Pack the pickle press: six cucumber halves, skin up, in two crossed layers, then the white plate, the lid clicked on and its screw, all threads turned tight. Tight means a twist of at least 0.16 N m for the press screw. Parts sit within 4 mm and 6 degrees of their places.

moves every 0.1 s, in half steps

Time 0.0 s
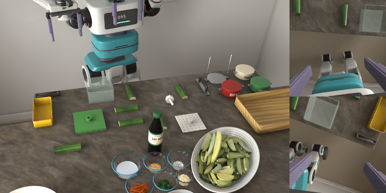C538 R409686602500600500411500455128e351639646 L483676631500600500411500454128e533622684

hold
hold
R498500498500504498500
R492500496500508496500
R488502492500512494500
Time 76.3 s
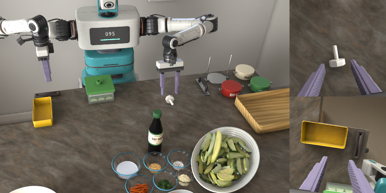C538 R391713553502600500475500597050e331672591 L539743568505597478403500476062e590676635

R448490473
R466494481
R484496490
hold
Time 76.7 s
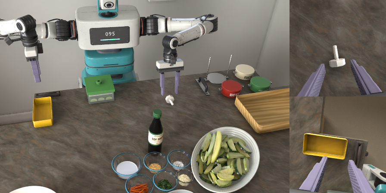C538 R383711549501600500474500597050e329674593 L539743568505597478403500476062e590676635

R500500500
hold
L500504500500500500495
L502520496
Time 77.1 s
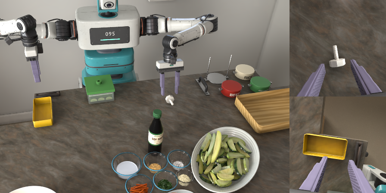C538 R383711549500600500475500597050e329674593 L539744568505597478403500476062e590676635

L504538492
L504540490
L504532494500498500500
L502522496
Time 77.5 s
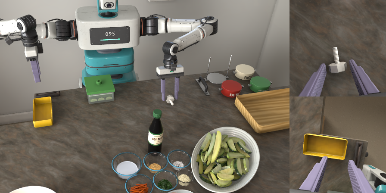C538 R383711549500600500475500597050e330674593 L540751567506597478403500475057e590679633

L500516496500500500460e498498494
L500508498500500500460e498496496
L500504500500500500490e500498500
L500504500500500500490
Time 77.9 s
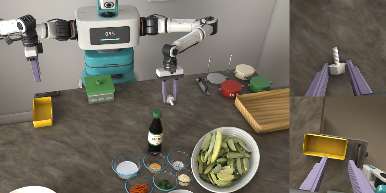C538 R383711549500600500475500597050e330674593 L540753566506597478403500475042e590678633

L500500500500500500490
L496484502
L490462502502498502500
L466448507510492512500
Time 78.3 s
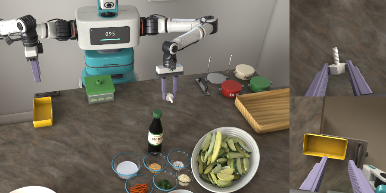C538 R383711549500600500475500597050e330674593 L538748567504598480404499473042e589677632

L440444511518484524500
L418446513527476534500
L402448516533472541500e479476456
L392454518537470545500e481484460
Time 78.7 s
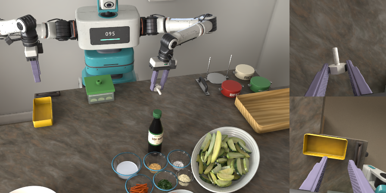C538 R383711549500600500475500597050e330674593 L519736570480598500413482454042e586671624

L388458516537468545500e485496464
L388462516535468545500e489508470
L386464516535468547500e494516476
L386468514535468547500e494520478
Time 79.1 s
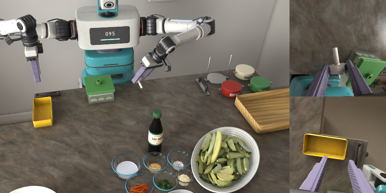C538 R383711549500600500475500597050e330674593 L493727574446583517436473428042e582672617

L386470512535468545500
L386474512535468545500
L386476512535468547500
L388480508535468547500e498550482
